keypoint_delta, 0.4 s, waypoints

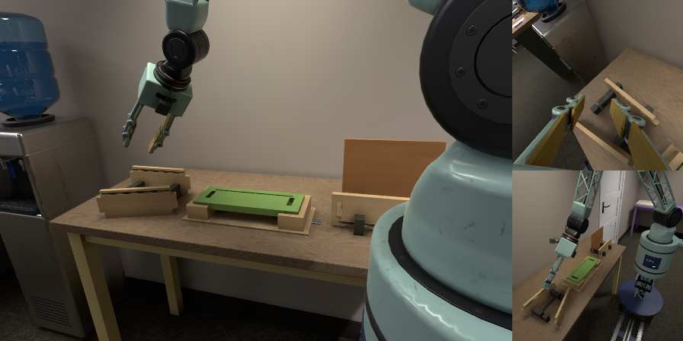R -353 222 898, -57 74 35, 81 43 41, 60. Camera 431, -2 34 94, 100 5 0

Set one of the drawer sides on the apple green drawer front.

R506513548501512455470481511
